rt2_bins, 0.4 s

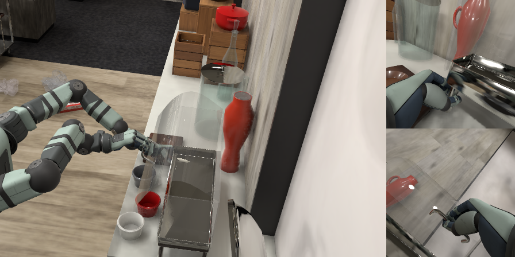R 569 159 270, 82 21 -54, 55 1 83, 0, tips 13 36 103, 17 43 105, 3 42 104, -10 39 102. L 671 367 46, 72 -52 -46, -58 -81 0, 5, tips 13 -27 104, 17 -43 105, 3 -48 105, -10 -49 103. Camera 726 -1004 1155, -1 83 -56, 99 8 10

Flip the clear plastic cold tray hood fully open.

0 132 129 201 128 124 128 255 128 127 129 128 128 128 128 128 128 129 127 127 128 128 128 128 128 128 255 128 128 128 128 128 128 128 128 128 128 128 128
